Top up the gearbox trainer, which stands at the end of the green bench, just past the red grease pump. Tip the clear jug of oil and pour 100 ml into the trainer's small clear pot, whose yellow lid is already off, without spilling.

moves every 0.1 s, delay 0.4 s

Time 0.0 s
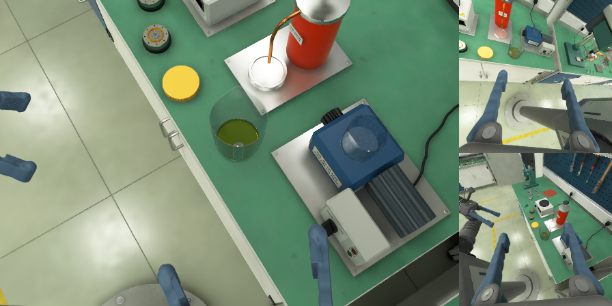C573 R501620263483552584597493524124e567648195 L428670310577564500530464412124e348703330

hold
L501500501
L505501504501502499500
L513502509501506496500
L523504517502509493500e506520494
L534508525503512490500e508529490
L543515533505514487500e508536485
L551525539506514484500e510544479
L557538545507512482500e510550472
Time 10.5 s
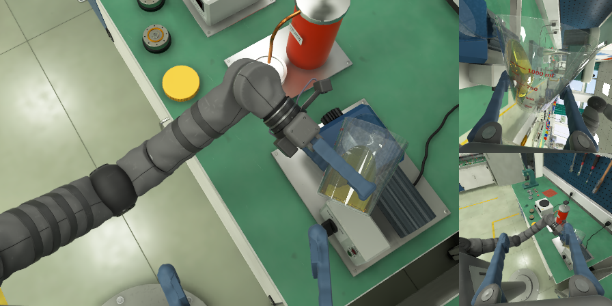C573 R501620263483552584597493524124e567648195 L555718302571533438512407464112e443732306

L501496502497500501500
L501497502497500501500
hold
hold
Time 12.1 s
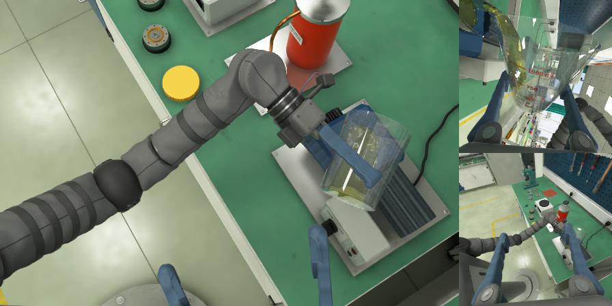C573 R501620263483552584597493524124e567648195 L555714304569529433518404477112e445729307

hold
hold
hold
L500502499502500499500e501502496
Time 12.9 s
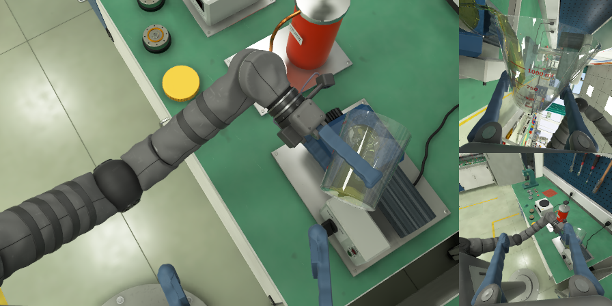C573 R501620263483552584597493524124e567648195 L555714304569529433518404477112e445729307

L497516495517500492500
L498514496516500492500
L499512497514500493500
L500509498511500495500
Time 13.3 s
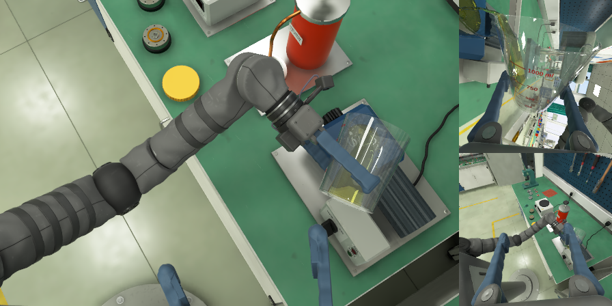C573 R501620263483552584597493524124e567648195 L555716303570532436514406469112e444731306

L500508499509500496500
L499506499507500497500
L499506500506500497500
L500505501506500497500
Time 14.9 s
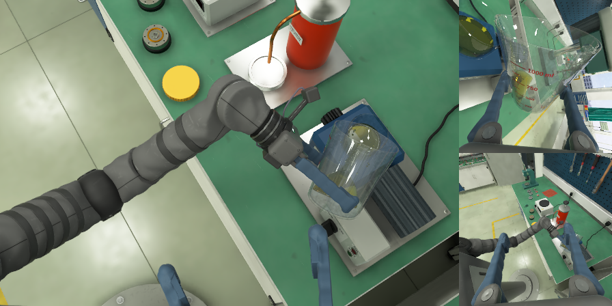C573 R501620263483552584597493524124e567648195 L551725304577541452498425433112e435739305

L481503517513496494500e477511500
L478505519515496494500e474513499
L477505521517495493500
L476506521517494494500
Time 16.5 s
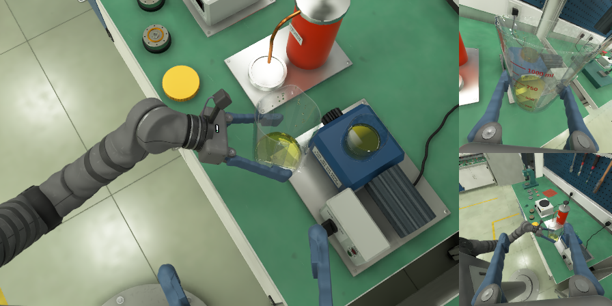C573 R501620263483552584597493524124e567648195 L524734328592540500508480402112e400753300

L473541522504493500500e476508473
L480541517501495500500e482505478
L486538511
L492530507
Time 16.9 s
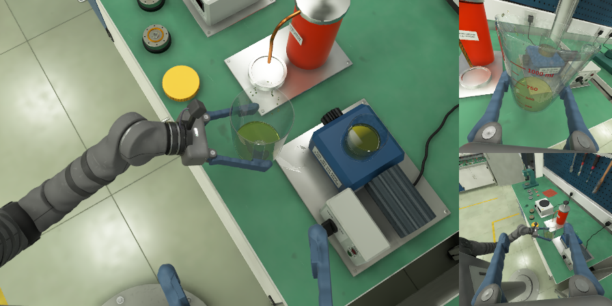C573 R501620263483552584597493524124e567648195 L514742336592536516519496402112e388757292

L496523503
L498514502
L499508500
hold
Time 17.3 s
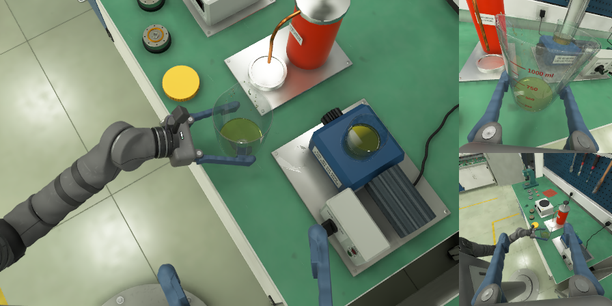C573 R501620263483552584597493524124e567648195 L506755343591535524525499403112e381759284

hold
hold
hold
L500501500500500501512
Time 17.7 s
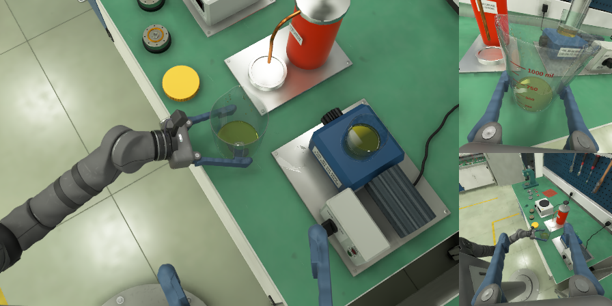C573 R501620263483552584597493524124e567648195 L505762344590535524526499403112e379759283

hold
hold
hold
L500500500
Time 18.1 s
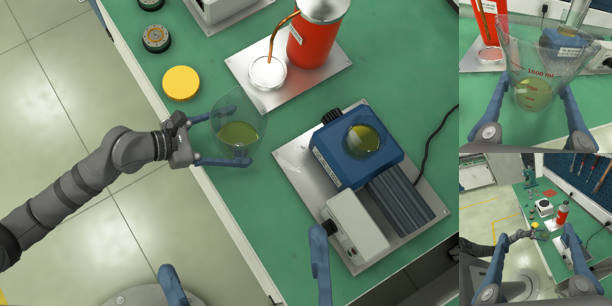C573 R501620263483552584597493524124e567648195 L505762344591535524526499403112e379759282

L498500499
L494500498
L484499496
L473498493500500499500
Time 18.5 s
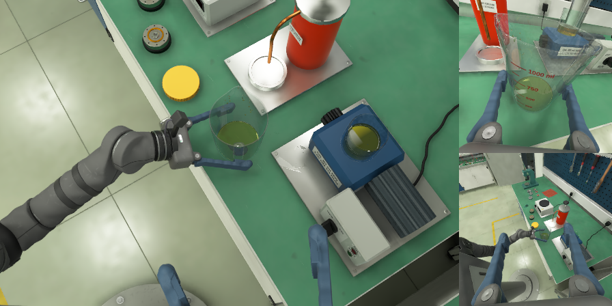C573 R501620263483552584597493524124e567648195 L505762344590536524526499403124e379759283

L461494490500500498500
L454489488501500496500
L451482487501500494500
L453477487502500492500
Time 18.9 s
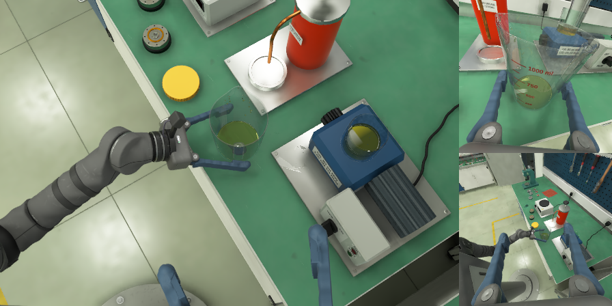C573 R501620263483552584597493524124e567648195 L503762343590536524526499403124e377759282

L460474489502500492500
L468474491502500493500
L479479494
L488487497
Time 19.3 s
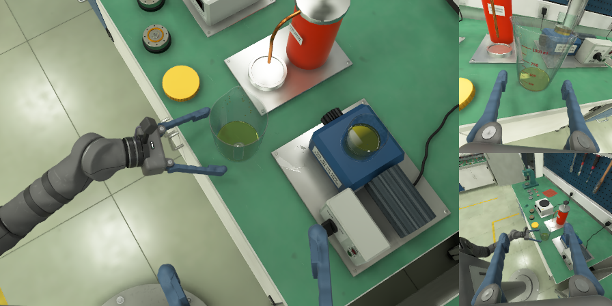C573 R501620263483552584597493524124e567648195 L490759339591533525526499403124e363757277

L495493499
hold
hold
hold
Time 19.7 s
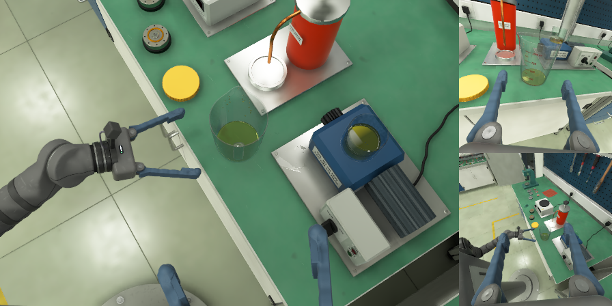C573 R501620263483552584597493524124e567648195 L478751336593525525526499404124e351752271

hold
hold
hold
hold
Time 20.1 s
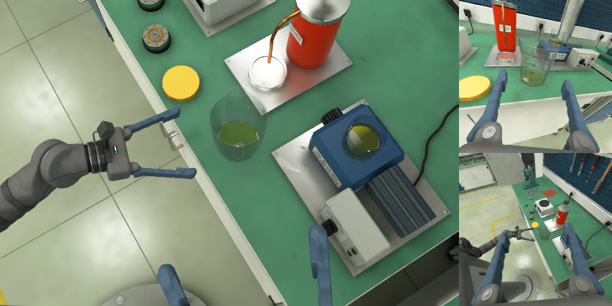C573 R501620263483552584597493524124e567648195 L476749336594524525526499404124e350751271

hold
hold
hold
hold
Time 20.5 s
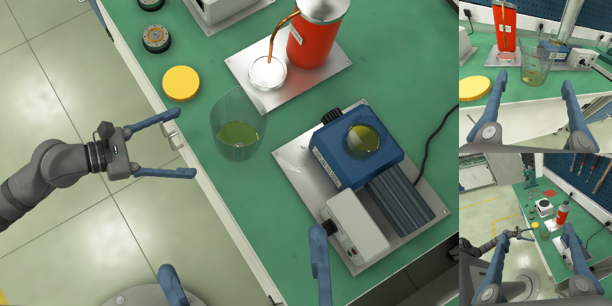C573 R501620263483552584597493524124e567648195 L477749336594524525526499404124e350751271

hold
hold
hold
hold
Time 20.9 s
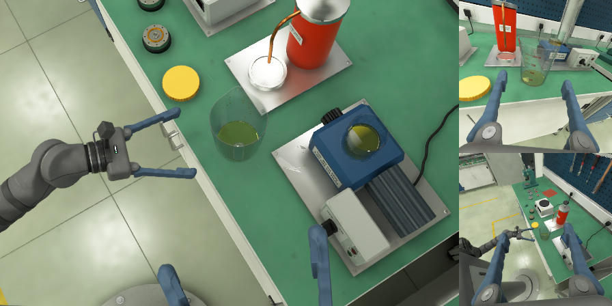C573 R501620263483552584597493524124e567648195 L477749336594524525526499404124e350751271

hold
hold
hold
hold
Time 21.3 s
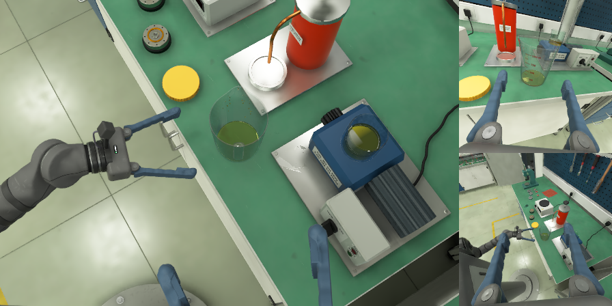C573 R501620263483552584597493524124e567648195 L477749336594524525526499404124e350751271

done
